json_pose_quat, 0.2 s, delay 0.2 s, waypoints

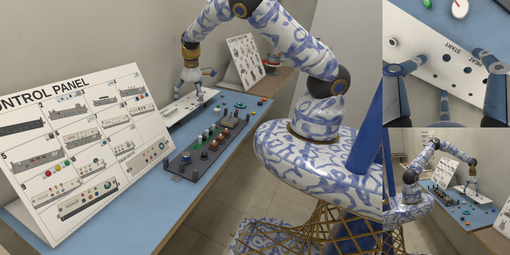R 548 -52 58, 0 -13 -99, 0 99 -13, 107, tips 0 -51 147, 60 28 148, -61 29 148. Base. Camera 72 783 433, 44 -76 -48, -86 -51 3
{"arm": {"position": [0.548, -0.052, 0.058], "rotation": [0.002, 0.000, 0.998, -0.066], "gripper": 0.107, "thumb": [0.000, -0.051, 0.147], "index": [0.060, 0.028, 0.148], "middle": [-0.061, 0.029, 0.148]}, "base": [0.000, 0.000, 0.000]}

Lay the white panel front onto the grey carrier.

{"arm": {"position": [0.510, -0.041, 0.118], "rotation": [0.001, 0.000, 0.998, -0.064], "gripper": 0.093, "index": [0.045, 0.026, 0.148], "middle": [-0.046, 0.027, 0.149]}}
